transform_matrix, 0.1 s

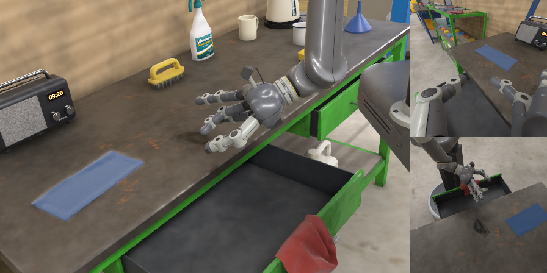R 218 465 1014, -12 90 -42, 99 12 -1, 52, tips 0 -39 176, 30 124 157, 0 37 178, -30 125 157. Camera -598 470 1491, 86 1 -50, -5 -99 -10
matrix: -0.044 0.992 -0.117 0.218 0.416 0.125 0.901 0.465 0.908 -0.009 -0.419 1.014; gripper: 0.052; thumb: 0.000 -0.039 0.176; index: 0.030 0.124 0.157; middle: 0.000 0.037 0.178; ring: -0.030 0.125 0.157

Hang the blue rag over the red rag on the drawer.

matrix: 0.009 1.000 0.002 0.232 0.499 -0.006 0.866 0.502 0.866 -0.006 -0.500 1.012
